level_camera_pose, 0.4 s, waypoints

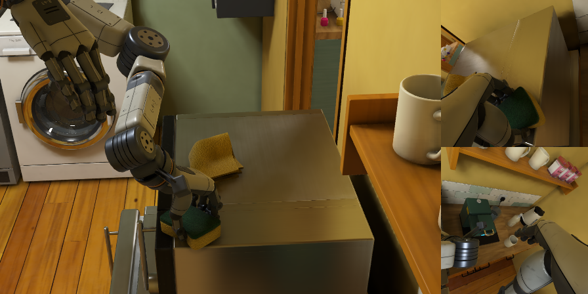R -199 373 751, 0 100 0, 74 0 -67, 96, tips 15 -12 123, 21 106 124, 4 106 125, -13 107 122, -28 104 102. L -55 681 849, 0 100 -1, -77 0 -64, 43, tips 17 -17 124, 21 -74 125, 4 -75 125, -13 -74 122, -28 -74 109. Camera 700, -1 52 85, 100 2 0
R450593438500600500574500433096t500500500i500500500m500500500r500500500l500500500 L486670462500600499423500436043t500500500i500500500m500500500r500500500l500500500

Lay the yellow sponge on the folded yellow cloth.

L486670462500600499423500436028t499495500i500505500m500503500r500505500l500504500
